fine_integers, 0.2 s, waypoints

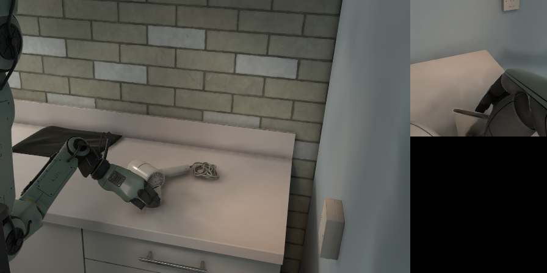R 454 -191 28, 58 -33 -74, -49 -87 0, 24, tips 20 25 149, 20 83 150, 8 53 84, -13 48 75. Camera -589 -576 671, 91 19 -37, 23 -97 4
45414,-19060,2798,26852,-7031,10331,2355,1954,2548,14855,2010,8348,15013,818,5279,8412,-1340,4835,7475

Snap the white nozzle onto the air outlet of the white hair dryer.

45417,-19079,2770,26855,-7034,10328,878,2054,3548,14655,2110,7349,14813,818,5279,8012,-1340,4835,7175
